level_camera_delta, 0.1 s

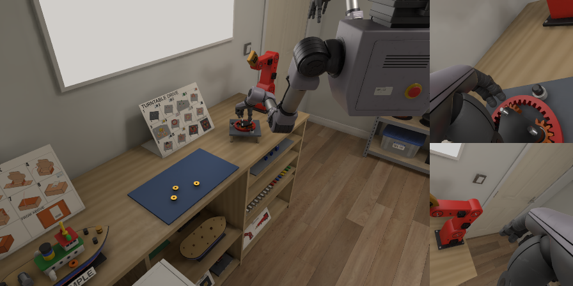R 488 247 1496, 0 100 0, -1 0 100, 96, tips 15 -12 123, 26 105 124, 5 106 125, -16 106 122, -40 102 103. L 174 784 1463, -1 100 0, 46 0 -89, 70, tips 15 -4 124, 24 -89 125, 5 -89 125, -11 -40 63, -27 -38 57. Base. Camera 891, 0 54 84, 100 0 0

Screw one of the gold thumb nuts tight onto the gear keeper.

R500500500 L500479500500500500499t500500500i500500500m500500500r500500502l500500501 B500500500
